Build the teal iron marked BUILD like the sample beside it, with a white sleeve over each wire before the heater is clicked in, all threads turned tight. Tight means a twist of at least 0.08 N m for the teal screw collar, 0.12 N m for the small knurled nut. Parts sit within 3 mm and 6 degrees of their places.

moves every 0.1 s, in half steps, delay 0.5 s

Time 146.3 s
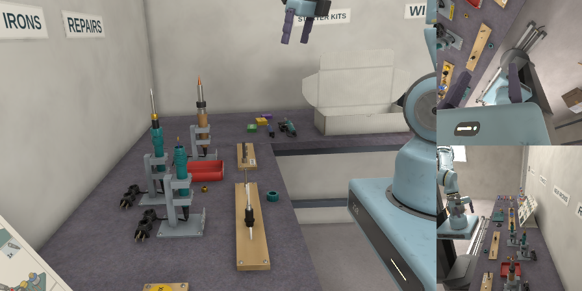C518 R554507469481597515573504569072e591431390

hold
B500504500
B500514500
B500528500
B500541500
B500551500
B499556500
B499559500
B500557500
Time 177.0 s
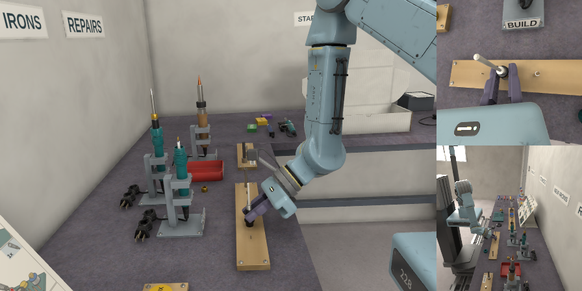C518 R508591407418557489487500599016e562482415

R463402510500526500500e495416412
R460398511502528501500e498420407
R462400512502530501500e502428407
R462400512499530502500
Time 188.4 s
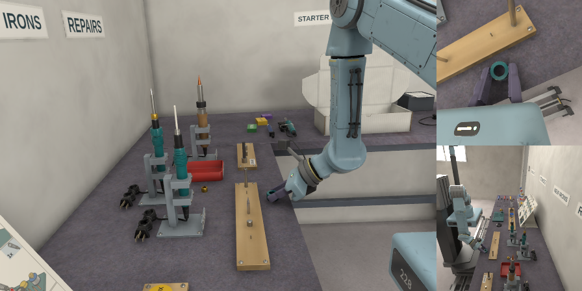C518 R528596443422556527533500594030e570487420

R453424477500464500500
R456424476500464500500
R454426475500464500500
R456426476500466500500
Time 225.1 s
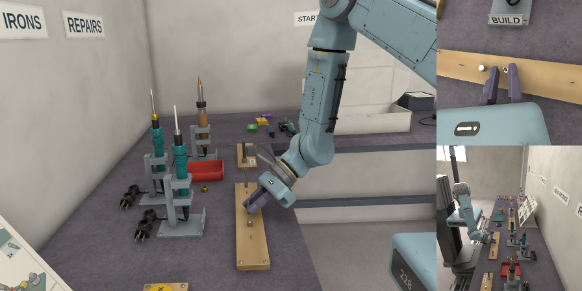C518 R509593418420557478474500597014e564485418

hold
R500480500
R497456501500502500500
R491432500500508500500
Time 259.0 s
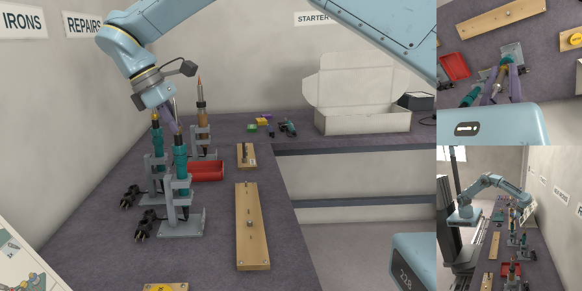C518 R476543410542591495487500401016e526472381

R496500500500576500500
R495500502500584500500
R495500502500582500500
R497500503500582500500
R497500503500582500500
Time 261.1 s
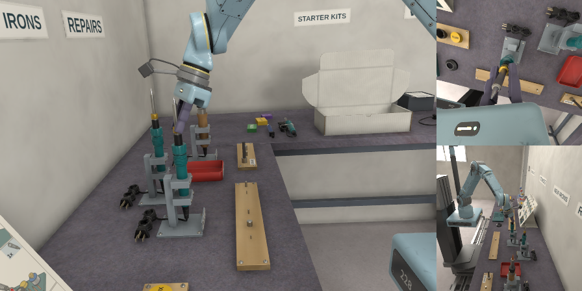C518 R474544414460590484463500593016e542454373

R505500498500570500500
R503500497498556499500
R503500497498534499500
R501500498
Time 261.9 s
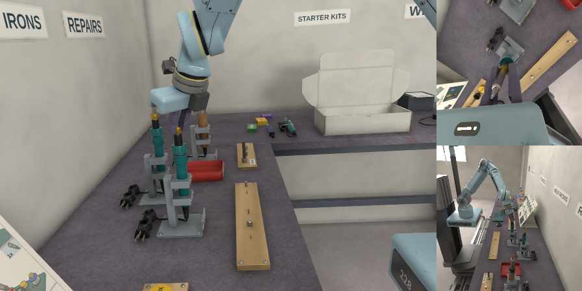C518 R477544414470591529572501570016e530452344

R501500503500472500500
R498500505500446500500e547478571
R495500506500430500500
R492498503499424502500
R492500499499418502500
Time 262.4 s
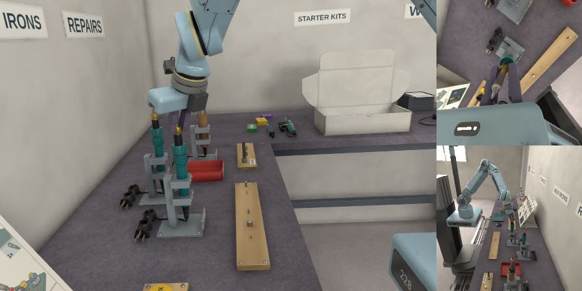C518 R477544414471591530573501568017e529453342

R492498499500412500500
R490500498500404500500
R491502496498398499500
R493502497500392500500
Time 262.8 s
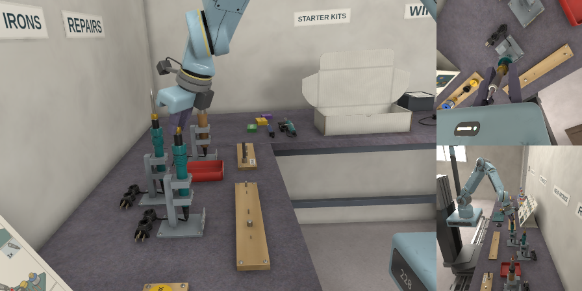C518 R476544415462591519546500589024e536449354

R493502492500392500500
R493500490500388500500
R495500491500390500500
R499500488500388500500
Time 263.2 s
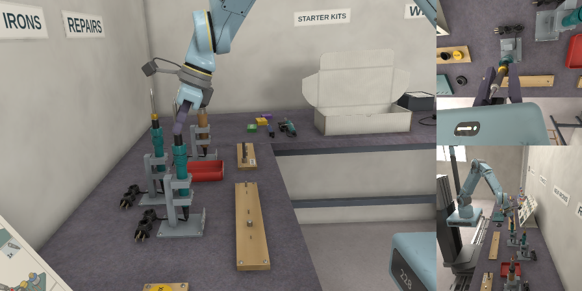C518 R475544414458590493483500599024e542452370

R501502487500390500500
R503502488500390500500
R505502489500390500500
R507502490501390498500
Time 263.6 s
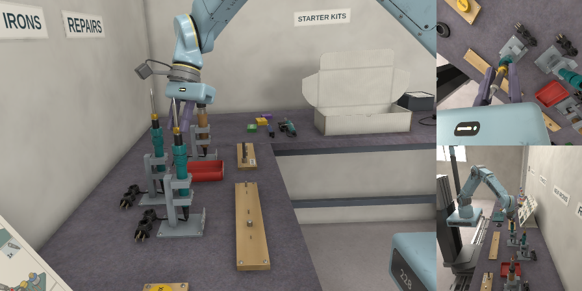C518 R473543413477591465416500555024e540461383

R510500493501390498500
R509500495500390500500
R510500498500406500500
R506500501500426500496e502486486
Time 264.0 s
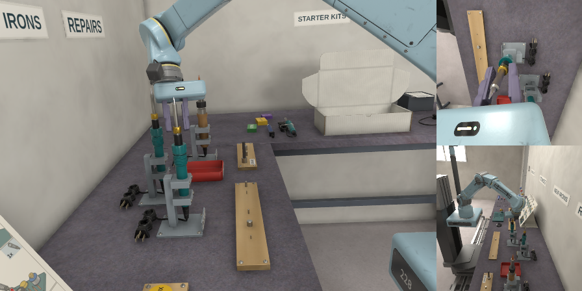C518 R473543411510591459403499474024e532472389

R505500502500458500500
R503500503500484500488
R501500503
hold
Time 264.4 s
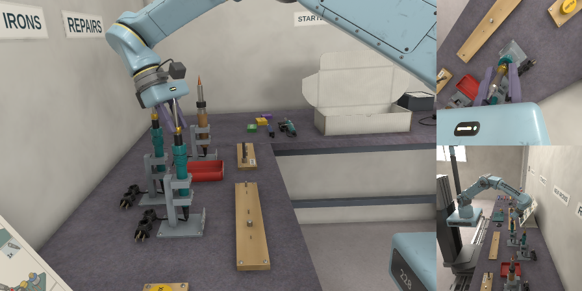C518 R475544410537591480453500412024e526475385

hold
R498500499500502500500
R498500499500520500500
R496500498500540500500
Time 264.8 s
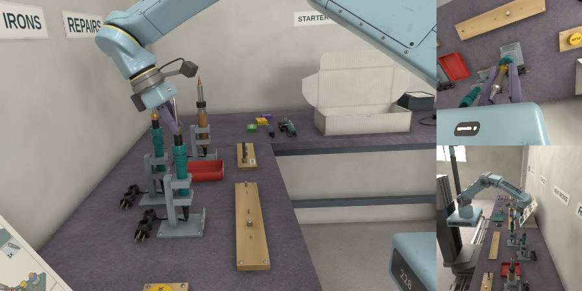C518 R476544410542591495487500401018e526473383

R496500500500560500500
R494500499500576500500
R495500502500582500500
R495500502500582500500
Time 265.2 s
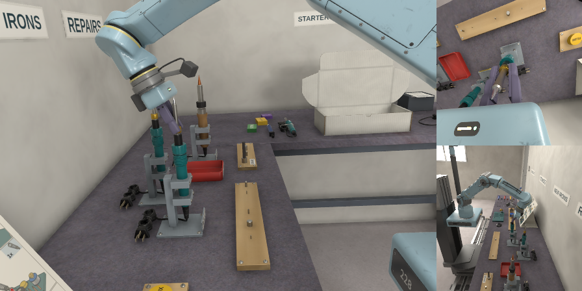C518 R476544410542591495487500401016e526473383

R495500502500584500500
R496500505501584498500
R496500505499584497500
R498500505498582499500e532470501
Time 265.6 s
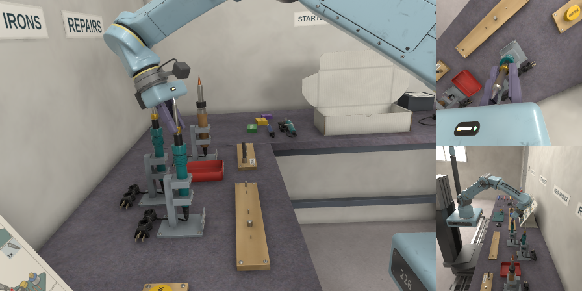C518 R475544410535591478447500415016e527475386

R498500505500582500500
R499500506501582498500
R499500506499582497500
R502500505498584499500
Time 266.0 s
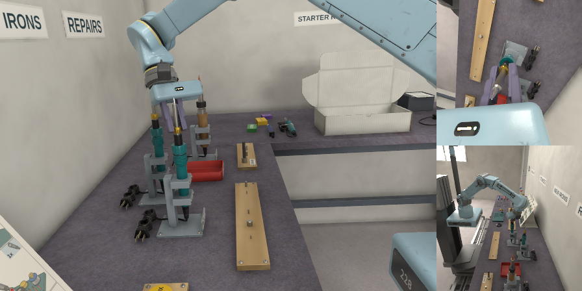C518 R474544411515591461407500463016e531473389

R502500505498582499500
R504500506499582497500
R505500504499582497500e515464456
R505500504501582498500
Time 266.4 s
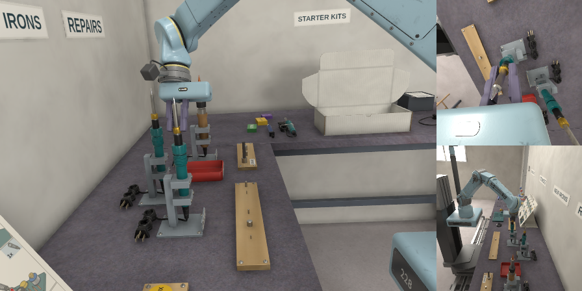C518 R474544412489591459403499524016e538465387

R505500502498582499500
R505500502498584499500
R506500501498582499500
R507500499499580497500
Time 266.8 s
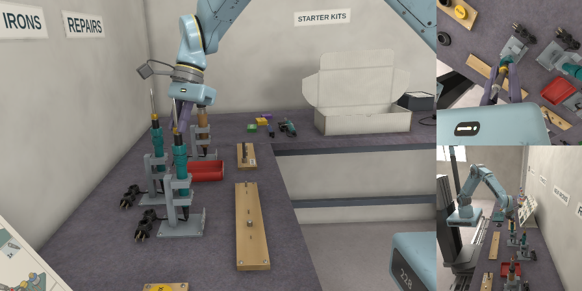C518 R474544413469590470430500571016e541457379

R507500499498578499500
R507500499498576499500
R505498498498570499500
R504498495500558500500
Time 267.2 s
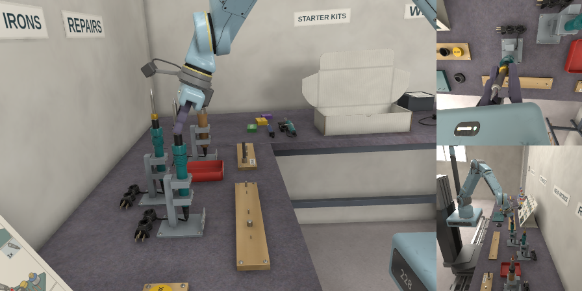C518 R475544414457590497494500600016e542451368

R503498497500534500500
R501498498500514500500
hold
R501498498
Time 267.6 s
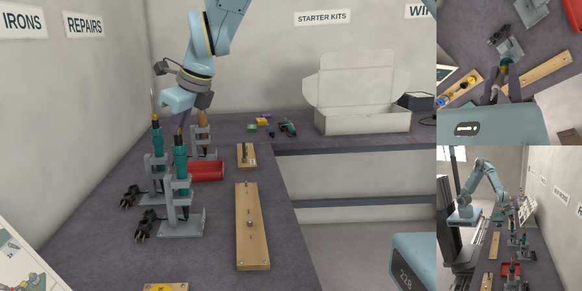C518 R476544414463591521551501586016e536449353

R501498498500498500510
R503498499500498500508
R502500501
R498502504498480499500
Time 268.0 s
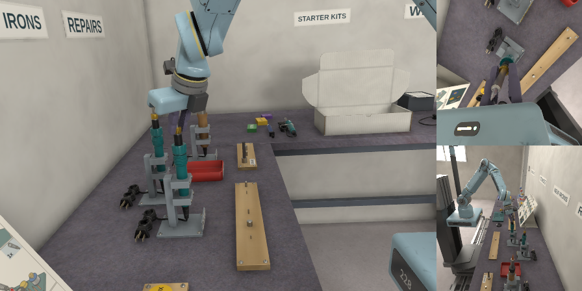C518 R477544414471591530574501568016e529452343

R497502503500452500500
R498498505500434500500
R494498504500428500500
R490500502500424500500
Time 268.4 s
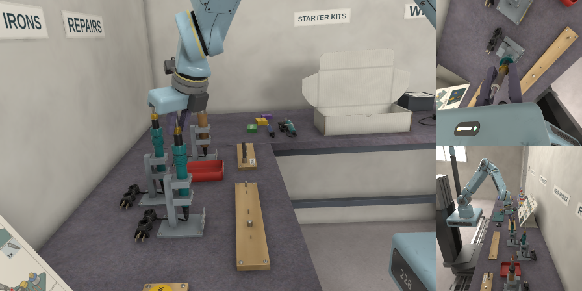C518 R477544414470591530573501568024e529452343

R493500501500416500500e535508579
R492500499500408500500
R490500498497400501500
R490502493498394499500
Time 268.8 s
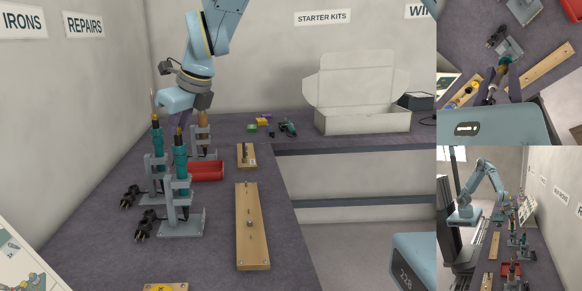C518 R477544415464591523556501583024e536449353

R493502492500390500500
R495502491500388500500
R495502491500390500500
R498502490500392500500
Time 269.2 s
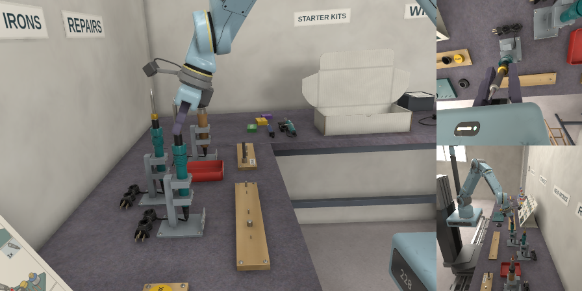C518 R475544415458591496490500599024e543451369

R499500487500390500500
R503500488500390500500
R503502488500388500500
R505502489500390500500
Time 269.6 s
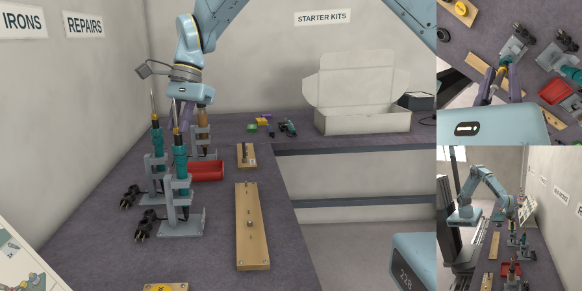C518 R473544413475591466420500560024e541460383

R509500491500390500500
R510500493500390500500
R510500498500398500500
R509500500501416498500
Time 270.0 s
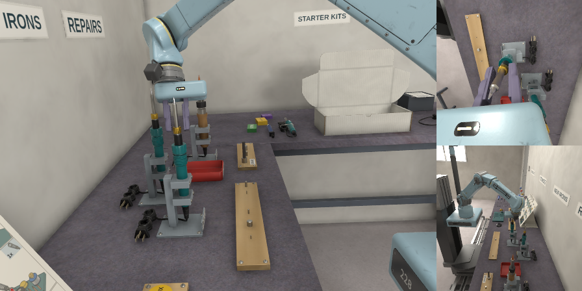C518 R473543411507591459402500482024e534471389

R505500502500444500496e502488490
R501500503500474500500
R503502503500494500488
hold
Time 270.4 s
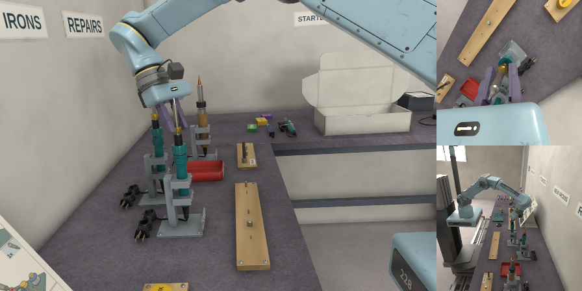C518 R475544410535591477446500416024e527475386

R500500500
hold
R498500499500512500500
R498500499500532500500
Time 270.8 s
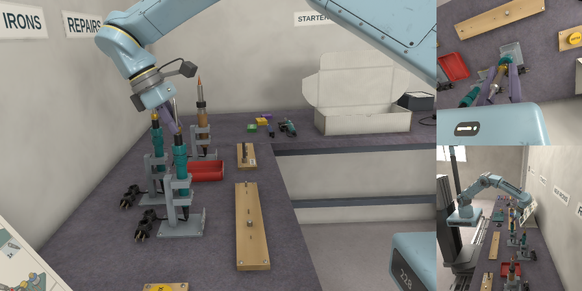C518 R476544410542591494487500401020e526473383

R496500498500554500500
R496500500500570500500
R496500500500582500500
R495500502501584498500
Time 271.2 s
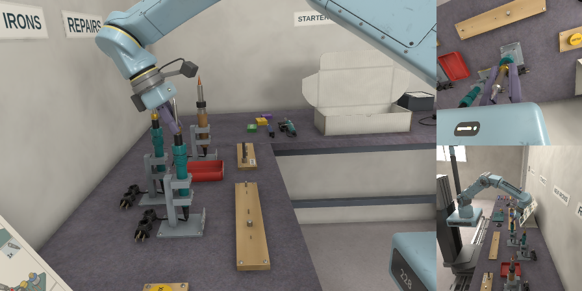C518 R476544410542591495488500401016e527473383

R495500502501584498500
R497500503500582500500e529486518
R496500505498582499500
R498500505499584497500
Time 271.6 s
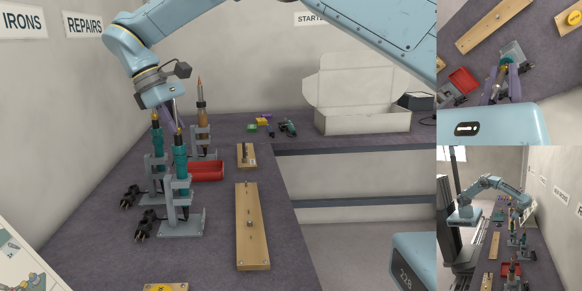C518 R475544410537591480453500412016e527475386

R498500505501582498500
R499500506500584500500
R500500504498584499500
R502500505499584497500
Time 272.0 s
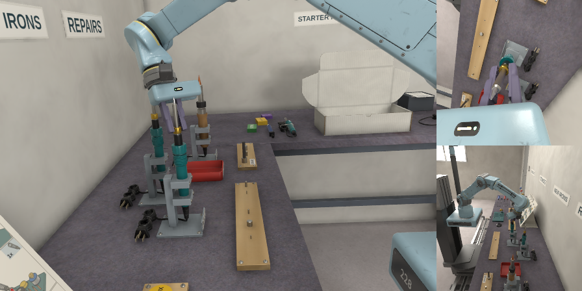C518 R474544411518591462410499457016e531474390

R502500505499582497500
R502500505501580498500
R505500504501584498490
R505498504498582499500
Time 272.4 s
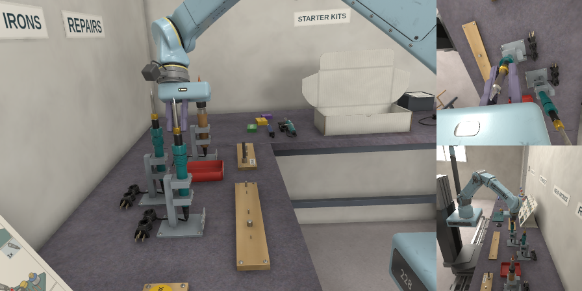C518 R474544412492591458402499518016e538467388

R505498502498580499500e507470455
R505498502500582500500
R506498501500584500500
R506500501498582499500
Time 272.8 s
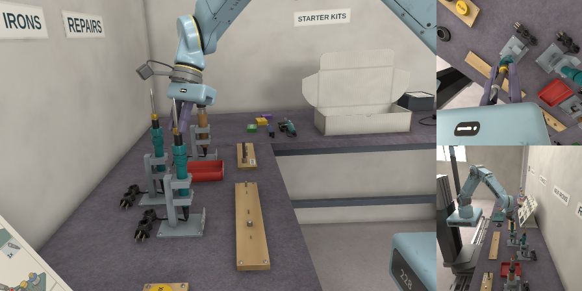C518 R474544413469590471431500572016e542458381

R507500499498580499500
R507500499498578499500
R505498498498572499500
R505498498500562500500
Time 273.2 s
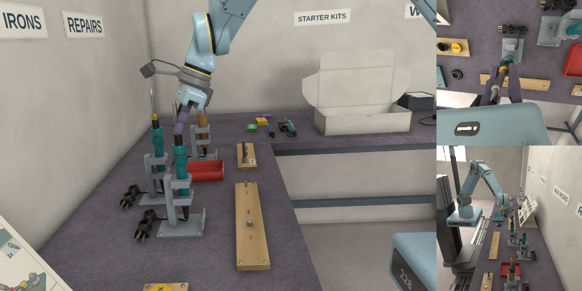C518 R475544414457590494487500599016e543451370

R503498497500544500500
R503498499500522500500
R501498498
hold
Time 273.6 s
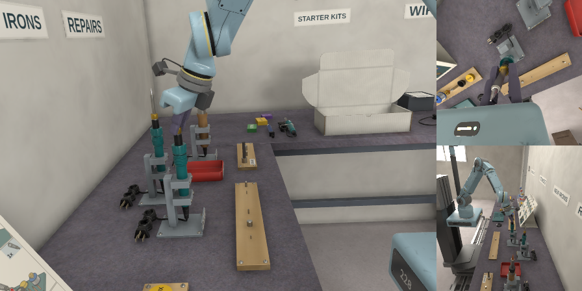C518 R476544414462590519546501589016e537449355

hold
R502498501498500499510
R504500502498494499508
R501500503500472500500
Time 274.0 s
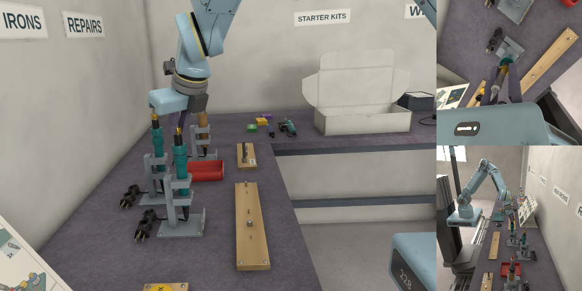C518 R477544414470591530573501569016e530452344

R498500505500446500500
R496498505500432500500
R493498501499424502500e550492584
R491500500499422502500
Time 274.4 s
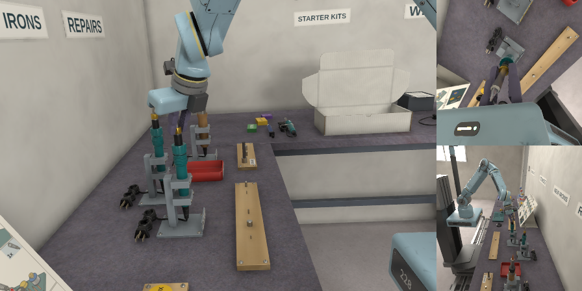C518 R477544414471591530573501568020e530452344

R491500500500414500500
R490502498500406500500
R491500496500398500500
R492500494500392500500
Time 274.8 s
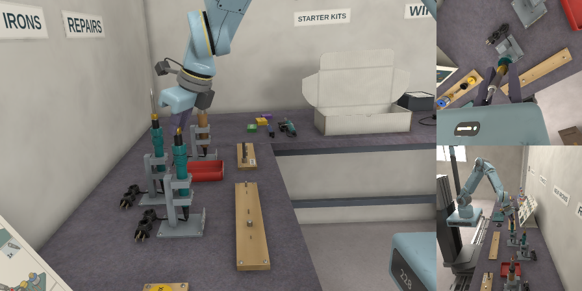C518 R477544415462591519546501589024e537449355

R493502492500388500500
R494502493499388502500
R496502489498390499500
R499502488500392500500
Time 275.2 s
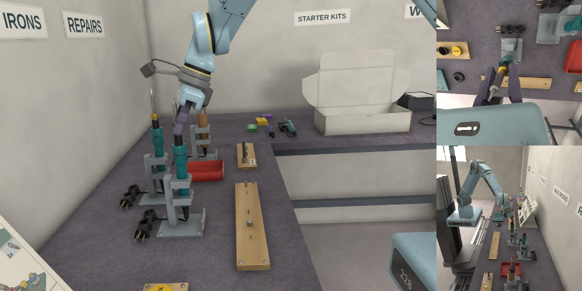C518 R474544415459591489475500597024e543451371

R499502487500392500500
R503500488500392500500
R503500488500394500500
R507500490500392500500
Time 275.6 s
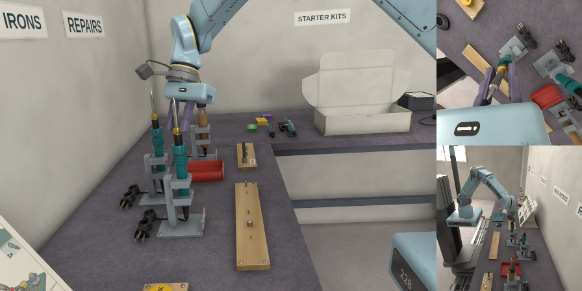C518 R473544413480590462412500547024e541461385

R508502493500394500500e473516486
R510500493500390500500e480502480
R510500498500400500500
R506500501502420501497
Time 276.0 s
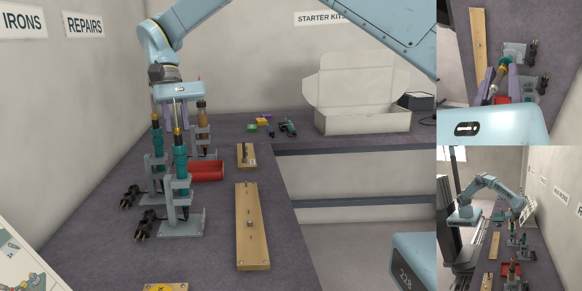C518 R474544411513591460405500469024e533472390

R505500502502446501500
R503500503500478500486
R501500503500496500500
hold
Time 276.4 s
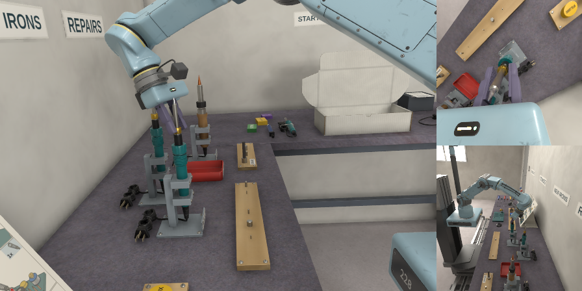C518 R475544410538591481457499410024e527476387

hold
hold
hold
hold
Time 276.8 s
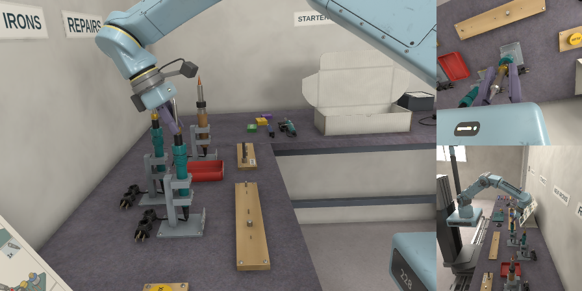C518 R476544410541591495487500401024e527473384

R498500499500514500500
R498500499500534500500
R496502498500556500500
R496502500500574500500
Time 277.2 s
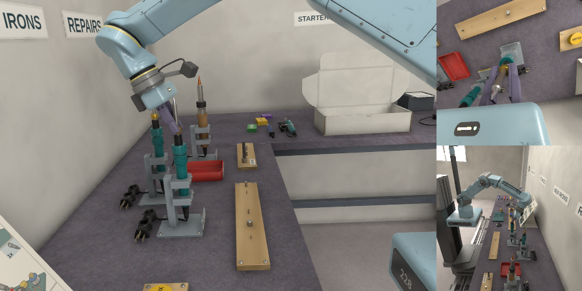C518 R476544410541591495487500401016e527473384

R495502502498584499500
R495502502498586499500e520504524
R497502503501586498500
R496502505501586498500
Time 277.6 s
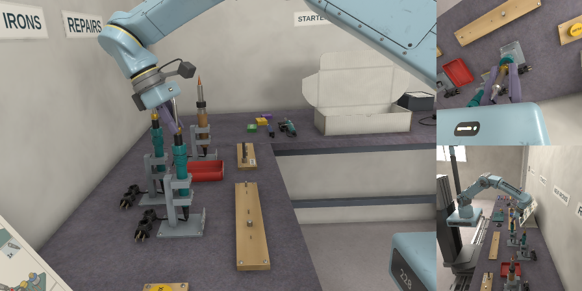C518 R476544410540591488470500404016e527474385

R496500505499586497500
R498500505498584499500
R499500506500586500500
R499500506501586498500e534458487
